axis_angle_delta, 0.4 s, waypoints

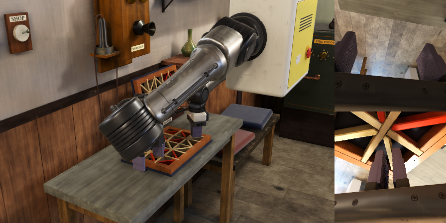R 321 -134 46, 0 0 -100, 72 -70 0, 11. L 260 300 139, 0 -1 -100, 1 -100 1, 94. Camera -315 1119 668, 49 -80 -35, -85 -53 -1

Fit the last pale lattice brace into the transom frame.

right position: 0.0 0.0 3.4; rotation: -0.18 0.72 -0.67 0.1
left position: 0.0 0.0 0.0
